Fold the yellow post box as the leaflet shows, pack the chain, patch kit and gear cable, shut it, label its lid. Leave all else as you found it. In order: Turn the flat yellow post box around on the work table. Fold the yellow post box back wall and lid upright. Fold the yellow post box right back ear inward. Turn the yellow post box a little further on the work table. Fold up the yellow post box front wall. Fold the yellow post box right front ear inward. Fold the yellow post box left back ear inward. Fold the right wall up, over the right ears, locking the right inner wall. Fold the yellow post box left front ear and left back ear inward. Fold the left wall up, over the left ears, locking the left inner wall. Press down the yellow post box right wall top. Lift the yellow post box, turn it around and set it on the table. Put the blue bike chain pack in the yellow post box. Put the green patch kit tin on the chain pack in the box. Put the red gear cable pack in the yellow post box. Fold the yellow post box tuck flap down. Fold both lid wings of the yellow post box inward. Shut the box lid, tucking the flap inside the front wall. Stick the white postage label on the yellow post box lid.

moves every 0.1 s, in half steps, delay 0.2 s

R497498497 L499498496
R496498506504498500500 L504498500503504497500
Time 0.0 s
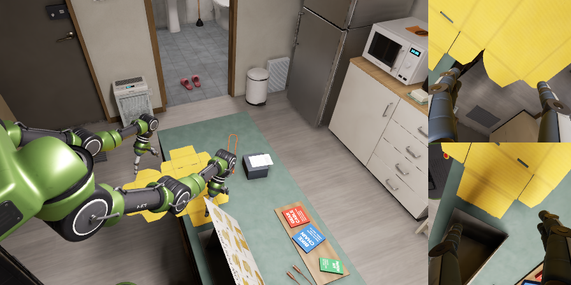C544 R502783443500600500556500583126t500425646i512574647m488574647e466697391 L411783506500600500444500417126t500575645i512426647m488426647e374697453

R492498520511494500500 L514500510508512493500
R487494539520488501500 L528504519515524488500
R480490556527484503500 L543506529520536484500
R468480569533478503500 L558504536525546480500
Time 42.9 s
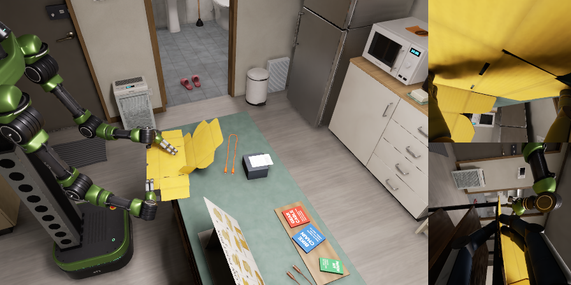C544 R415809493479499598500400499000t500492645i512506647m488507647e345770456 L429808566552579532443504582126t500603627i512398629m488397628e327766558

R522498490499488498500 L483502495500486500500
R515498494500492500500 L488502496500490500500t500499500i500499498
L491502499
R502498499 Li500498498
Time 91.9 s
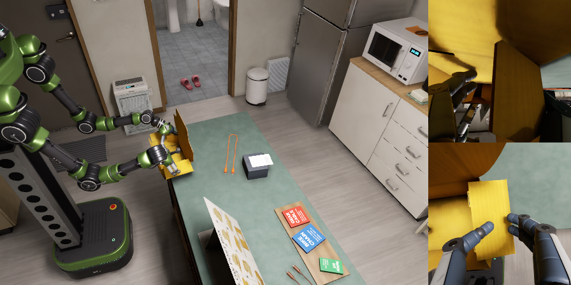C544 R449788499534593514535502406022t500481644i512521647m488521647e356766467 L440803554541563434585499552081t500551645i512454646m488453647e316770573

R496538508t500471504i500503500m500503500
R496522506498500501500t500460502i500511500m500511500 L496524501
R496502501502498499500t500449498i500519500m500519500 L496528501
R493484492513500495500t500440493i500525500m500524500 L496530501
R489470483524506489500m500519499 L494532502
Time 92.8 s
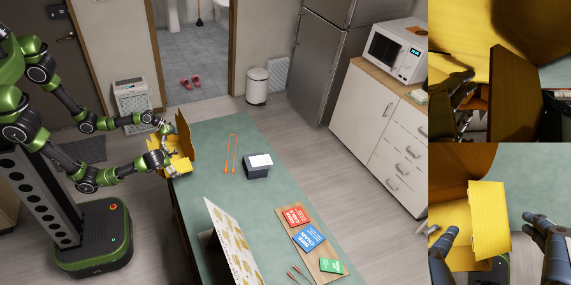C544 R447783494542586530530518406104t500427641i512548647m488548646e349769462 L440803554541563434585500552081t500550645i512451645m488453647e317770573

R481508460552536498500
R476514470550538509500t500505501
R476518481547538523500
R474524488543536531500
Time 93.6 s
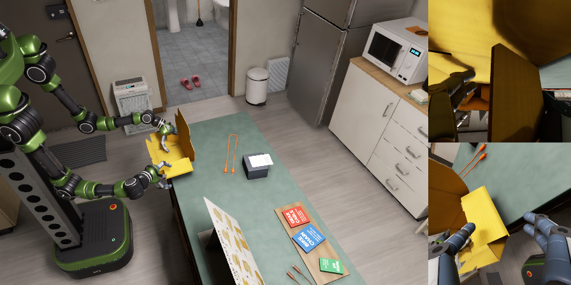C544 R440787485549570552486565425083t500449646i512549647m488549646e327774461 L440803554541563434585500552081t500550645i512452645m488453647e317770573

R476522494536530529500
R481518494530524523500
R488510496519516516500
hold
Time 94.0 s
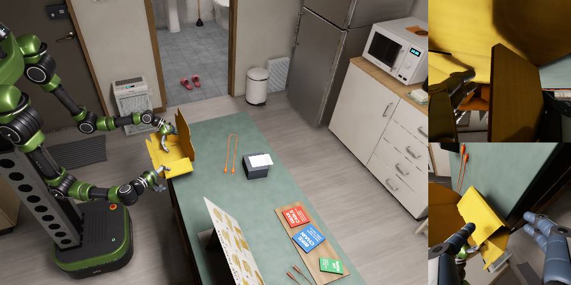C544 R435791483546565560458576450083t500449646i512549647m488549646e319775462 L440803554541563434585500552081t500550645i512452645m488453647e317770573

R498502501
hold
hold
hold
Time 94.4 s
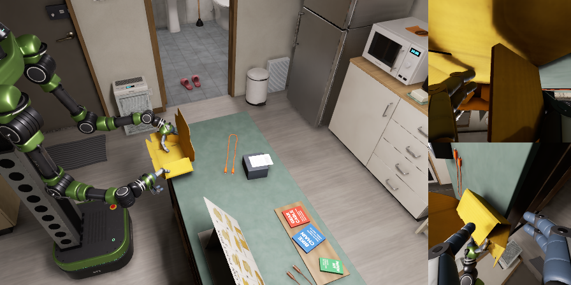C544 R435792483546565561454576454083t500449646i512549647m488549646e318775462 L440803554541563434585500552081t500550645i512452645m488453647e317770573

hold
R501500502
R503502503
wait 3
R498500505509500507500
R497500510520500514500 Lt500494501i500507501m500504500
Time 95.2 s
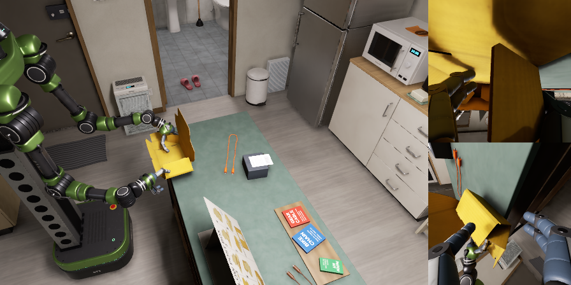C544 R435792483546565561454576454083t500449646i512549647m488549646e318775462 L440803554541563434585500552081t500550645i512452645m488453647e317770573

R495500515533500526500 Lt500486500i500513501m500510500
R492500520543498535500 Lt500478498i500519500m500516499
R492500524551498541500
R491500527555498544500 Lt500483498
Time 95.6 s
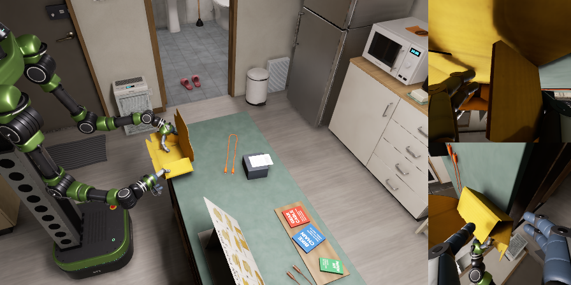C544 R434792486536558574442575469083t500449646i512549647m488549646e320775462 L440803554541563434585500552070t500545645i512451645m488465646e317770573

R491500527557500545500 Lt500488500i500516501m500499500
R489500528559500544500 Lt500492500i500514501m500495500
R487502528564502536500 Lt500494500i500513501m500493500
R487502528567504526500 Lt500496500i500511501m500494500
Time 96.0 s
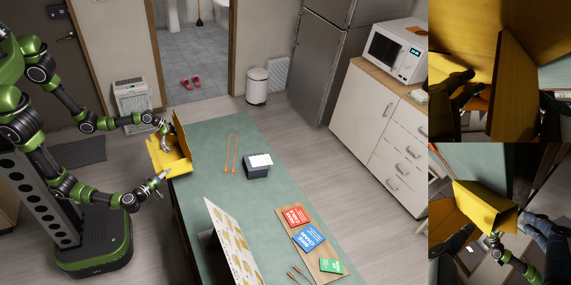C544 R432791490524540588425566490083t500449646i512549647m488549646e322775461 L441803554541563434585500552069t500545645i512451645m488467646e317770573

R498502530563500526500 Lt500496500i500510501m500495500
R513500529554494531500 Lt500497500
R534498530539482537500 Lt500497500i500509501m500497500
R546498528525472540500 Li500508501
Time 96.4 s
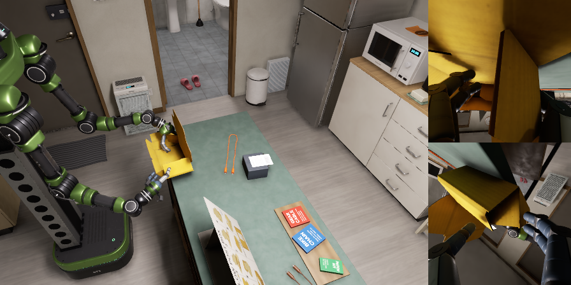C544 R431791495519508598415551512083t500449646i512549647m488549646e324775461 L440803554541563434585500552074t500547645i512452645m488460646e317770573

R548498527515470535500 Lt500497501m500498501
R542498523508472529500
R528500517504482518500 Lt500497500
Lt500494500i500509502m500502500
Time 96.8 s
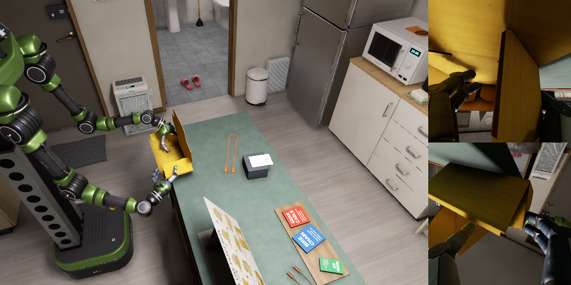C544 R438790500502498600405530503084t500449646i512552647m488550646e339772459 L440803554541563434585500552076t500548646i512452645m488458647e317770573

Ri500496500 Lt500491499i500512501m500505499
Rt500503500i500497500m500497500
R499500503498502501500t500506500i500494500m500495500 Lt500492500i500511501m500502500
Rt500508500i500492501m500493500 Lt500494500i500510501m500499500
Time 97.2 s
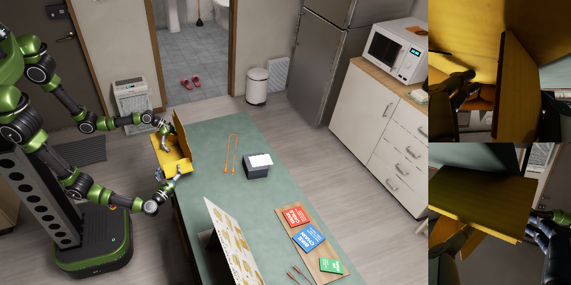C544 R440790501498497600404526499083t500450646i512553646m488548646e343771458 L440803554541563434585500552073t500546645i512452645m488462646e317770573

Rt500505500i500494501m500496500 Lt500495500m500498500
Rt500504500i500493501m500496500 Lt500496500i500509501m500497500
Rt500501500i500495500m500498500 Lt500497500
R500498504493498498500t500507499i500490500m500494500 Lt500497500i500508501
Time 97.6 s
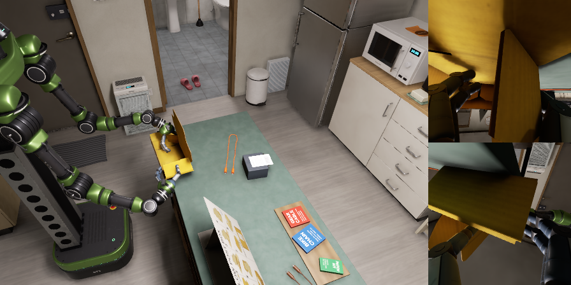C544 R440790501499498600403526499075t500456646i512551647m488544646e342771458 L440803554541563434585500552074t500547645i512452645m488460646e317770573

R497498510482494498500t500517497i500482499m500486499 Li500507502m500498501
R493496515467490497500t500527494i500474498m500479497
R492496518453488494500t500521495 Lt500497500m500499500
R492494520441488490500t500521494i500472495m500480496 Li500508502m500501500
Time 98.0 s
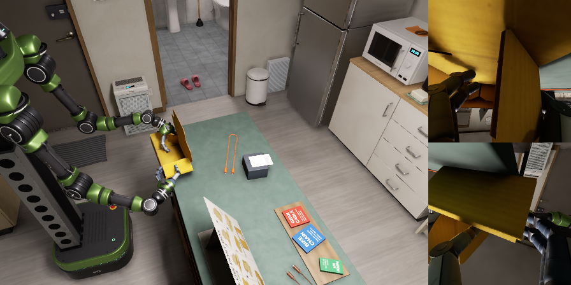C544 R439790502496506600404527494049t500471643i512543646m488532646e342771459 L440803554541563434585500552076t500547645i512452645m488458647e317770573

R493494522431488487500t500510498i500478496m500486498 Lt500494500i500509501m500502499
R492496524421490482500t500502502i500484498m500493500 Lm500502500
R489502528411492477500t500497503i500488499m500500502
R486508533400492471500t500494504i500491500m500505503 Lt500494500i500507501
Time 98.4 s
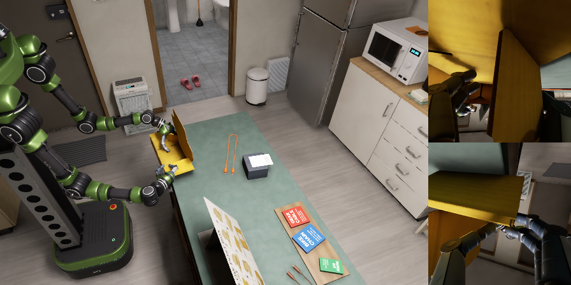C544 R437789504491549587407528475021t500485640i512532646m488515643e340772460 L440803554541563434585500553075t500548645i512454645m488459646e317770573

R483516534393492465500t500493504i500493500m500507503 Lt500495500m500499500
R481522535394494462500t500492504i500495500m500509503
R480530533399494463500t500492504i500496499 Lt500495501i500506502
R483534528419494472500i500498499m500508502 Lm500499500
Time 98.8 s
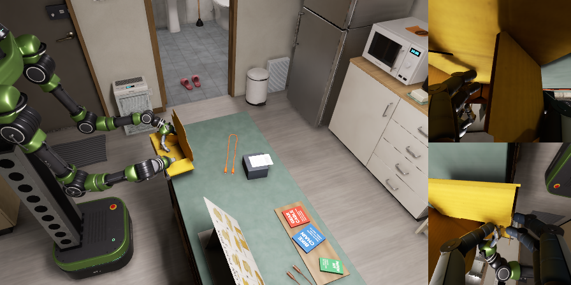C544 R435788507503587550414528457024t500482641i512530647m488516644e338772465 L440803554541563434585499553076t500549645i512454645m488459647e317770573

R489536521450494486500t500495503i500497499m500508503
Rm500509504 Lt500492500i500507501m500501500
R495538508491498505500i500498500 Lt500489500i500510501m500504500
Lt500488500
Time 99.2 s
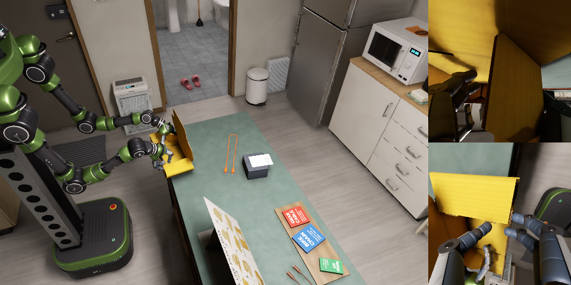C544 R434788508517597517418524447026t500478643i512529646m488514642e335773468 L440803554541563434585499552076t500549645i512454646m488459647e317770573

Rm500510505 Lt500489500
Rt500497503 Lt500491500i500509501m500500499
R496536508t500496503 Lt500493500i500507501m500498500
R496530506t500493503i500501500m500514505 Lt500494500m500497500
